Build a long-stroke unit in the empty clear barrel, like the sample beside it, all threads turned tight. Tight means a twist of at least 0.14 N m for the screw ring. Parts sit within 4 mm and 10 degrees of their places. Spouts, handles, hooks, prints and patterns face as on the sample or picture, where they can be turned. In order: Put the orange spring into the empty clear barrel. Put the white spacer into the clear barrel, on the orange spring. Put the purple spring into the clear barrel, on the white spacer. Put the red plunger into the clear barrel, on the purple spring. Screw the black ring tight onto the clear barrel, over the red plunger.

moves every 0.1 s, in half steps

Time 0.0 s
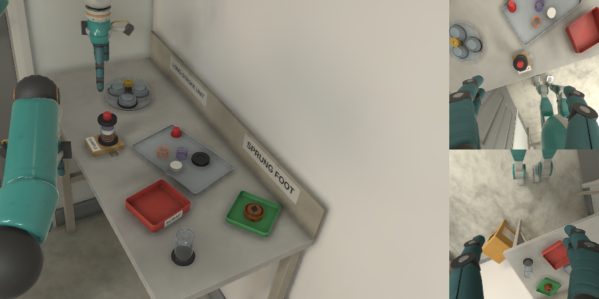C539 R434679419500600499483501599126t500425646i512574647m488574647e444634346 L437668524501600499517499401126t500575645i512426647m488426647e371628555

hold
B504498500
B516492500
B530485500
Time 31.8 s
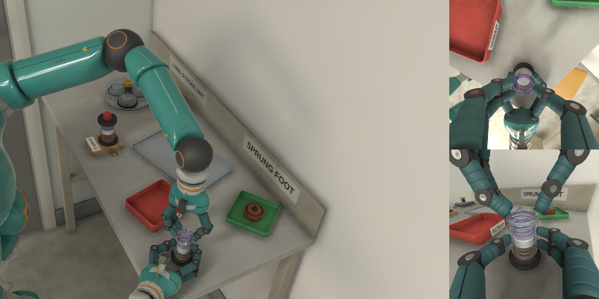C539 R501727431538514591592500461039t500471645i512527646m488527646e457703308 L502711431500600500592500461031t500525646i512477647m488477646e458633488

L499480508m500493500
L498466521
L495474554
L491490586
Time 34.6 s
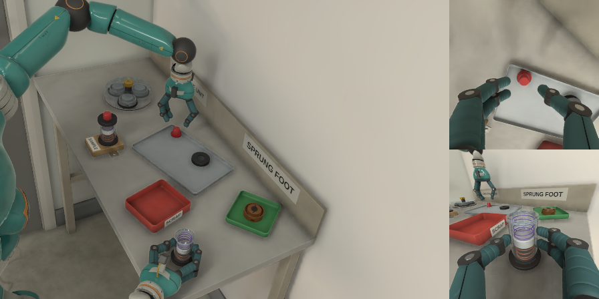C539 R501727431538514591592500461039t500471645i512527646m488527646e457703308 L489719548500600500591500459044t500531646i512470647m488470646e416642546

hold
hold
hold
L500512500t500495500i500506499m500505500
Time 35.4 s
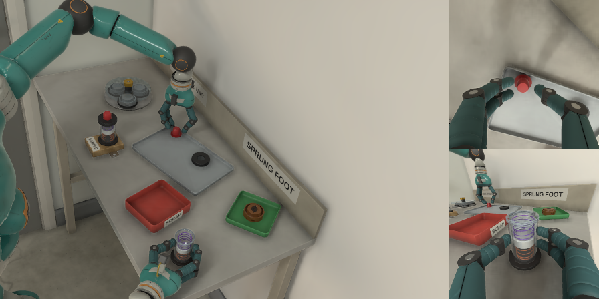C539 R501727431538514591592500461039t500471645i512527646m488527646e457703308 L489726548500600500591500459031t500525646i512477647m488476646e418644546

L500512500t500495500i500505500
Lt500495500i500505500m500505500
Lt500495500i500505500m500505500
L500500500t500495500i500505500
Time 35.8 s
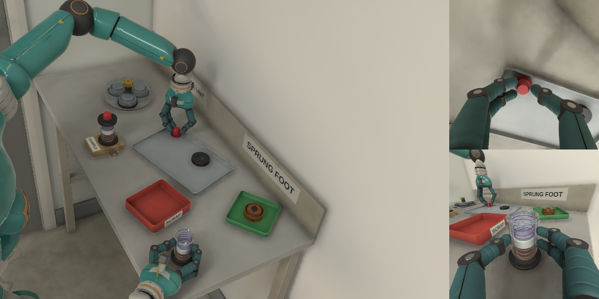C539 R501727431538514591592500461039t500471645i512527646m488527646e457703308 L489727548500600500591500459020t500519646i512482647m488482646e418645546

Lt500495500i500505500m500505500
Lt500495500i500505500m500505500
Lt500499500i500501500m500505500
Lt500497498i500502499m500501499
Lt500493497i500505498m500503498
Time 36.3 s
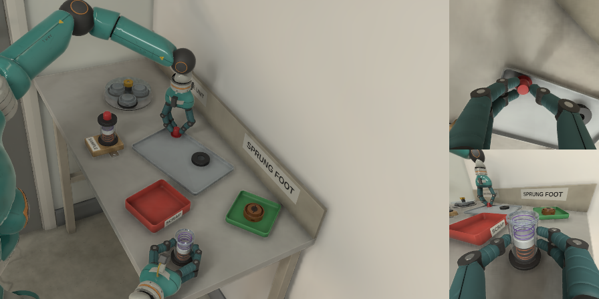C539 R501727431538514591592500461039t500471645i512527646m488527646e457703308 L489727548500600500591500459015t500517646i512485647m488485647e418645546

Lt500491497i500506498m500504498
Lt500493497i500505498
L500496500t500494498
L500478500
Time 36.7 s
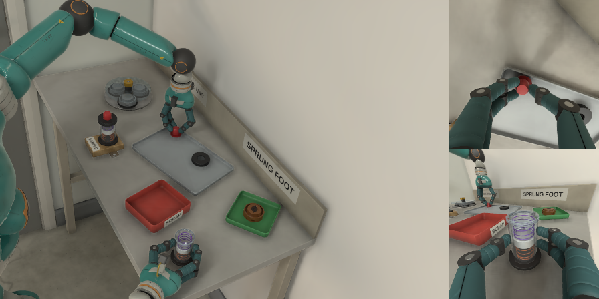C539 R501727431538514591592500461039t500471645i512527646m488527646e457703308 L489727548500600500591500459013t500515645i512485647m488484646e418644546

L500456493i500506498m500505498
L504440468
L508436440t500493497
L509454414e513470483
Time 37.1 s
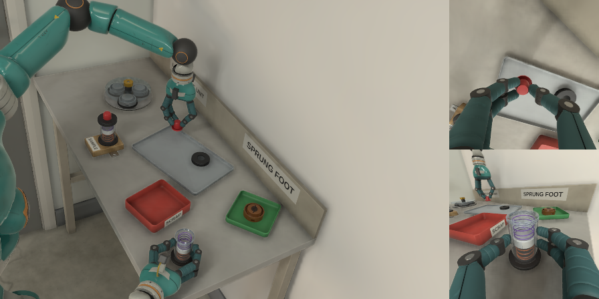C539 R501727431538514591592500461039t500471645i512527646m488527646e457703308 L490715541501600500591499459013t500515645i512485647m488484646e417641545

L510476399501498502500
L511486393
L511488393
L511488393m500506499
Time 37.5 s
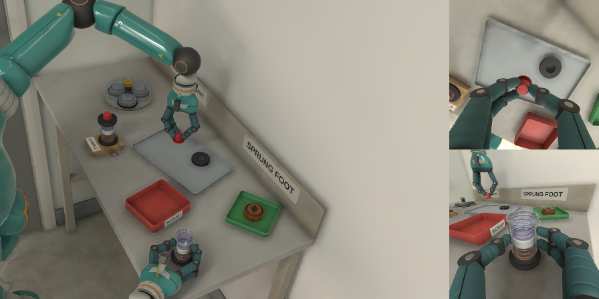C539 R501727431538514591592500461039t500471645i512527646m488527646e457703308 L492711519500600501592500460013t500515645i512485647m488484646e423636540

L511490393m500506498
L511490393t500492497e542478459
L511488393i500507498
L512486395m500506498
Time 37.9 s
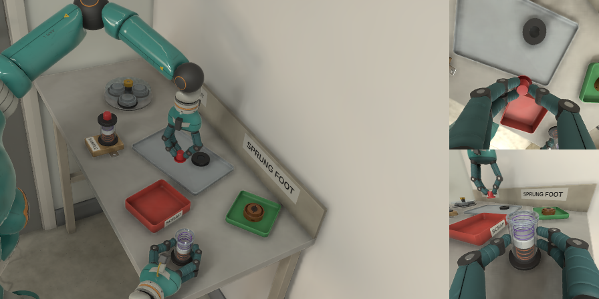C539 R501727431538514591592500461039t500471645i512527646m488527646e457703308 L495708496500600501592501460013t500515645i512485647m488485646e433632532

L511488393
L511488393499500498500
L511488393e543484437
L512488395e543484429
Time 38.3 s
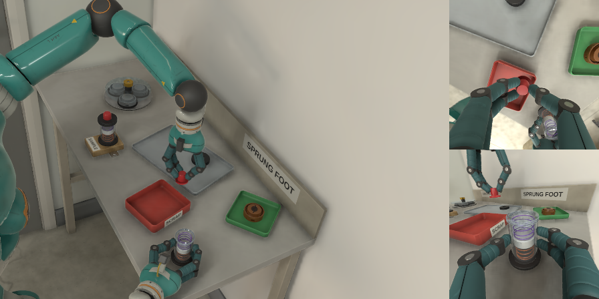C539 R501727431538514591592500461039t500471645i512527646m488527646e457703308 L498706472500600500592500460013t500515645i512486647m488485646e443629519

L512488395
L511490393
L509492394500498500500
L510496399
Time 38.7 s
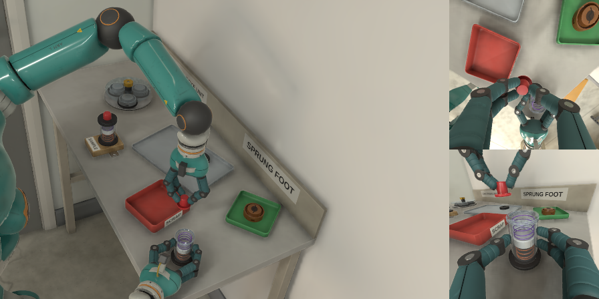C539 R501727431538514591592500461039t500471645i512527646m488527646e457703308 L500704449500600501592501461013t500515645i512486647m488485646e452628503

L510500406
L509506427e518504440
L505510452
L502512476499500498500
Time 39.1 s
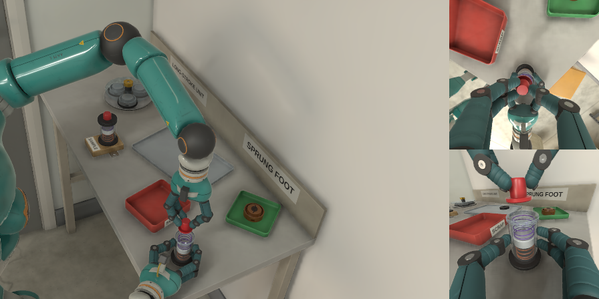C539 R501727431538514591592500461039t500471645i512527646m488527646e457703308 L502704433500600501592501461013t500515645i512486647m488485646e457629489

L501514492
L502510499
L500506500
hold
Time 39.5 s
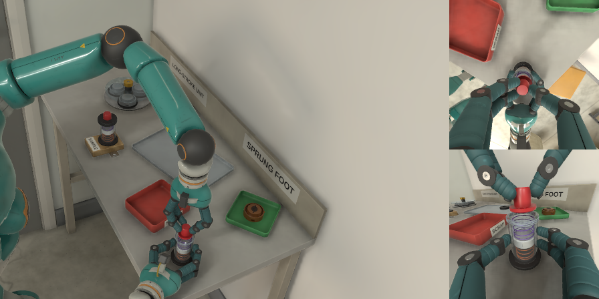C539 R501727431538514591592500461039t500471645i512527646m488527646e457703308 L502707432500600500592500461013t500515645i512486647m488485646e458631488

hold
hold
L500504500
L499508498
L497510500
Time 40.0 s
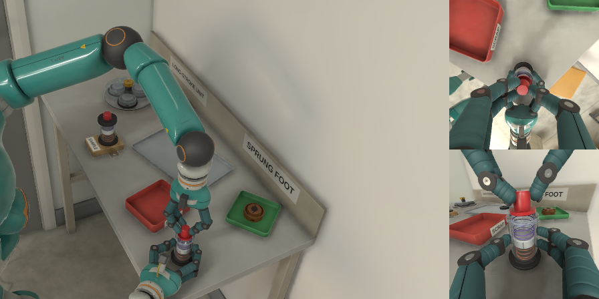C539 R501727431538514591592500461039t500471645i512527646m488527646e457703308 L502708432500600500592500461013t500515645i512486647m488485646e458631488

L500510500
L500508500
L500506500
L500504500
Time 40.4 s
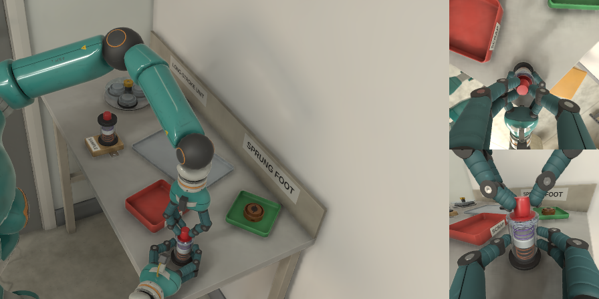C539 R501727431538514591592500461039t500471645i512527646m488527646e457703308 L502709432500600500592500461013t500515645i512486647m488485646e458632488

hold
hold
hold
L500502500t500496499i500504499m500503499
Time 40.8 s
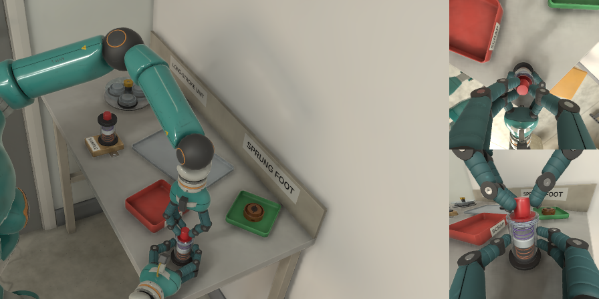C539 R501727431538514591592500461039t500471645i512527646m488527646e457703308 L502709432500600500592500461013t500515645i512486647m488485646e458632488

Lt500499500i500501500m500501500
L500504500t500502500i500498500m500498500
Lt500503500i500497500m500497500
Lt500504500i500496500m500496500
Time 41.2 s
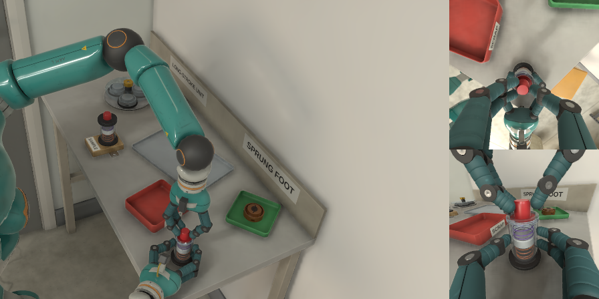C539 R501727431538514591592500461039t500471645i512527646m488527646e457703308 L502710432500600500592500461018t500518646i512483647m488482646e458632488

L500494500t500508500i500491500m500492500
L500476500t500515500i500484500m500485500
L500460507t500522500i500478500m500478500
L503462538t500521500i500479500m500479500
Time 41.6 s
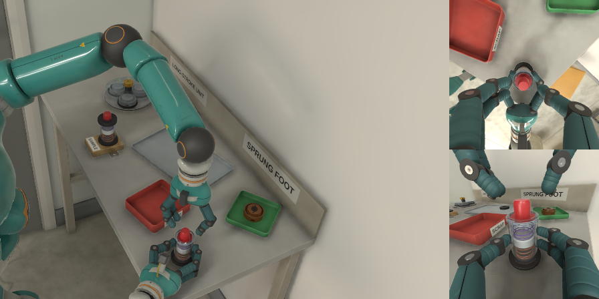C539 R501727431538514591592500461039t500471645i512527646m488527646e457703308 L502704433500600500592500461053t500535646i512466647m488466647e457630489

L506474572
L510490595
L509502605e476500569
L509512605e476504565
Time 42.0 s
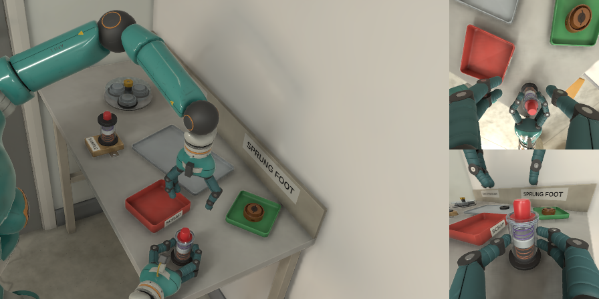C539 R501727431538514591592500461039t500471645i512527646m488527646e457703308 L504703454500600500592500461073t500545646i512456647m488455647e452629503

L508514603500502500500t500501500e474508563
L510518602
L510518602
L510520602
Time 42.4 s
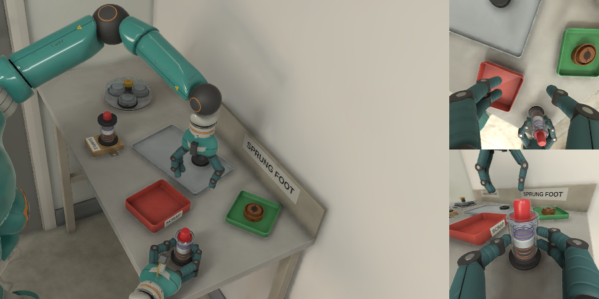C539 R501727431538514591592500461039t500471645i512527646m488527646e457703308 L506707476500600500592500460073t500546646i512456647m488455647e447632516

L508518603
L508518603
L510518602
L510518602e480512530
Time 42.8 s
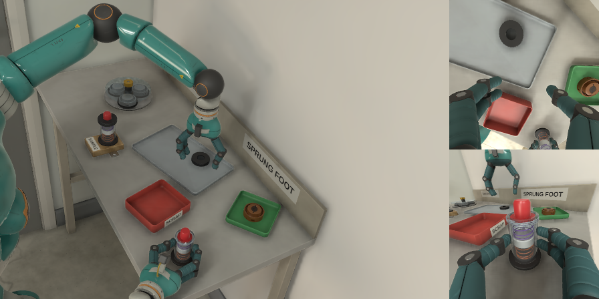C539 R501727431538514591592500461039t500471645i512527646m488527646e457703308 L507711498500600500592500460073t500546646i512456647m488455647e441636526

L509518600e482512526
L508520593500502500500
L507526584
L505528558
